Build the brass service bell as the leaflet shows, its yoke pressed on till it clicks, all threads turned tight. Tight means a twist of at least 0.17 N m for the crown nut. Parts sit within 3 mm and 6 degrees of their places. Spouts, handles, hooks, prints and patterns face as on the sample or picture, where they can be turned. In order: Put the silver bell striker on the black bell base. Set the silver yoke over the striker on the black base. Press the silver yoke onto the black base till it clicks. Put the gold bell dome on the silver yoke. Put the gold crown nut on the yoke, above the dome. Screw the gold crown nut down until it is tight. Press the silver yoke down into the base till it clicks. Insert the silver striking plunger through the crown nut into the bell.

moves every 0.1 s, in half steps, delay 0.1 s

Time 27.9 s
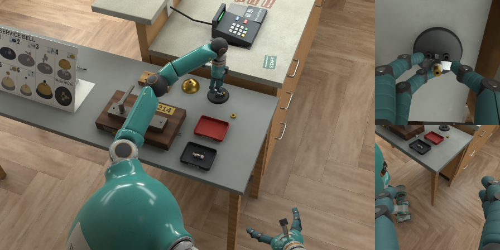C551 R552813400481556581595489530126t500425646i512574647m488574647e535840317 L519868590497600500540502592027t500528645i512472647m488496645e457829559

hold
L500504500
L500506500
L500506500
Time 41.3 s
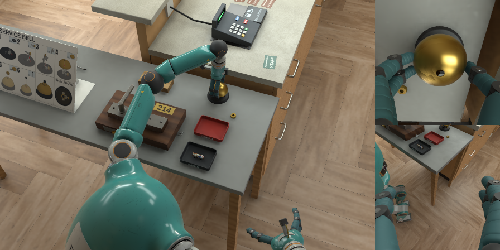C551 R552813400481556581595489530126t500425646i512574647m488574647e535840317 L519869589500600500539500592073t500549645i512458647m488460647e452825559

hold
hold
L498500499
L497502501
L497504501
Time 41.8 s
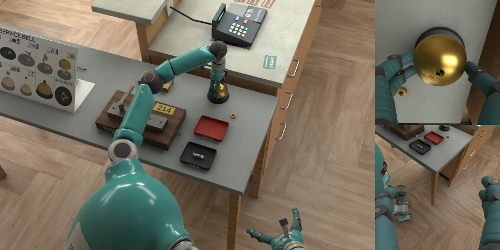C551 R552813400481556581595489530126t500425646i512574647m488574647e535840317 L519869589500600500539500592073t500549645i512458647m488460647e452826560

L499506502
L500506500
L500504500
L500498500
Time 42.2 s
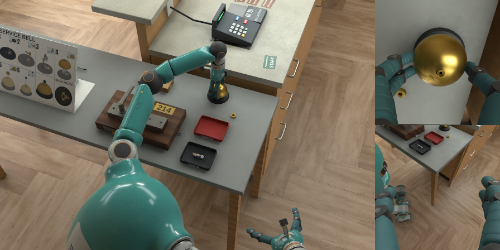C551 R552813400481556581595489530126t500425646i512574647m488574647e535840317 L519870589500600500539500592073t500549645i512458647m488460647e452826560

hold
L500500500
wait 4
L502500501
L502502501
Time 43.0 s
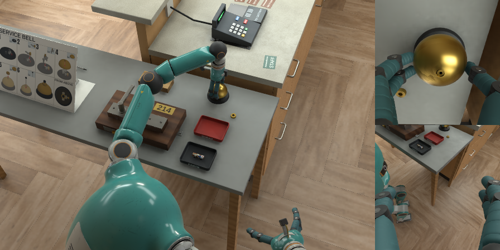C551 R552813400481556581595489530126t500425646i512574647m488574647e535840317 L519870589500600500539500592073t500549645i512458647m488460647e452826560

L502504501
L500506500
L500510500
L500512500
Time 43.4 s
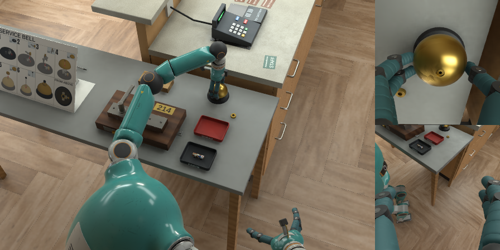C551 R552813400481556581595489530126t500425646i512574647m488574647e535840317 L519870589500600501539499592073t500549645i512458647m488460647e452826560

L500500500
hold
hold
hold
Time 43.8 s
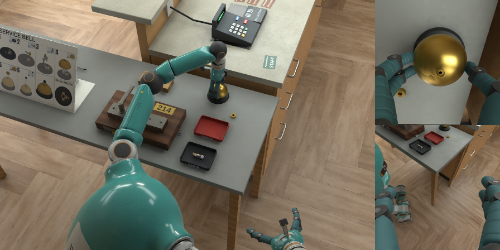C551 R553814400481556581595489530126t500425646i512574647m488574647e535840317 L519871589500600500539500592073t500549645i512458647m488460647e452826560

hold
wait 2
L500502500
L500504500
L500506500
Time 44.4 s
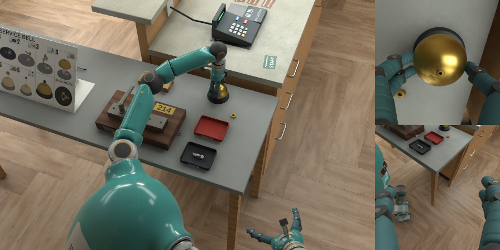C551 R552813400481556581595489530126t500425646i512574647m488574647e535840317 L519871589500600500539500592073t500549645i512458647m488460647e452826560

L500506500
L500506500
L500506500
L500504500
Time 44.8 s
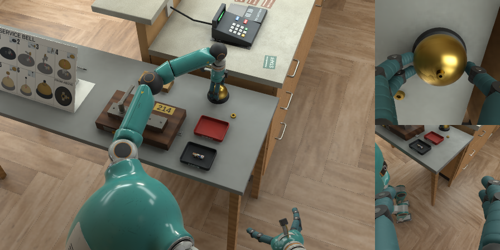C551 R552813400481556581595489530126t500425646i512574647m488574647e535840317 L519873589500600500539500592073t500549645i512458647m488460647e452827560

L500504500
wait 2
L500504500t500478499i500517498m500514498
Lt500491502i500505502m500505502
Lt500507505i500486504m500485504
Lt500519502i500477502m500475502
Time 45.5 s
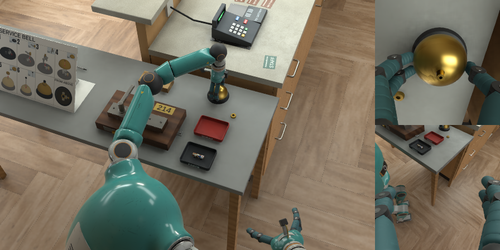C551 R552813400481556581595489530126t500425646i512574647m488574647e535840317 L519873589500600500539500592078t500551648i512455649m488456649e451827560

Lt500523498i500473498m500472498
Li500484497m500483497
Lt500509497i500489497m500489497
Lt500502499
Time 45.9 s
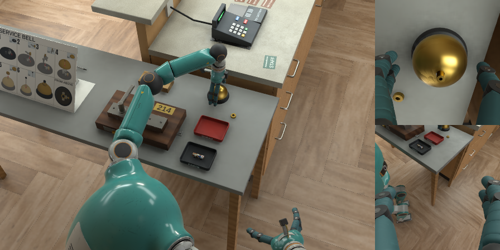C551 R552813400481556581595489530126t500425646i512574647m488574647e535840317 L519873589500600500539500592126t500573646i512430647m488429648e451827560

Lt500502500
Lt500499500i500501500m500501500
L500498500t500488500i500510500m500510500
L500494500t500488500i500512500m500511500
L500490500t500490499i500511499m500510499
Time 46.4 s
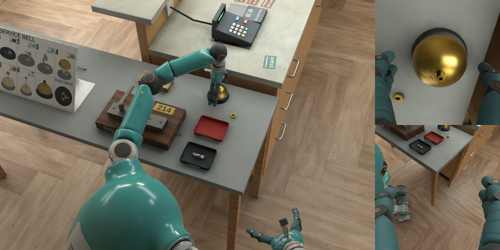C551 R552813400481556581595489530126t500425646i512574647m488574647e535840317 L519873589500600500539500592116t500567646i512433647m488433647e451827560

L500484500t500493499i500511499m500510499
L500478500t500495500i500511500m500511500
L500472500t500495500i500512500m500512500
L500470500t500494500i500513497m500512499
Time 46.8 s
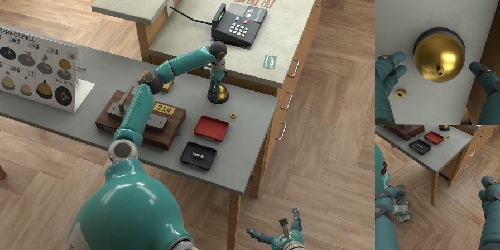C551 R552813400481556581595489530126t500425646i512574647m488574647e535840317 L519869589500600500539500592094t500558646i512447646m488446647e452825559

L500468500t500493500i500512493m500512495
L500468500t500492500i500513487m500512489
L500466500t500491499i500512488m500513486
L505474489500512500500t500491495i500511491m500511489
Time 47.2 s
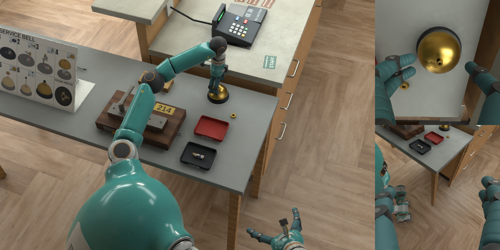C551 R552813400481556581595489530126t500425646i512574647m488574647e535840317 L519862589500600500539500592068t500549646i512465637m488463639e454822558

L515486474500530500500t500491491i500509496m500510494
L522498464502542501500t500490488i500502499m500502498
L523510460502548501500t500489489i500503500m500504500
L523518458500550500500t500490493
